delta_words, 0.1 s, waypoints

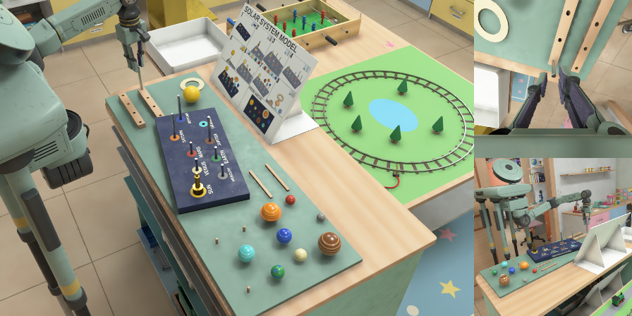R -339 896 1406, 0 100 0, -70 0 -72, 21. Base. Camera 1029, 0 69 73, 100 0 0

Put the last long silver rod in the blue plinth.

R down 12 tipaway 0 B500500500
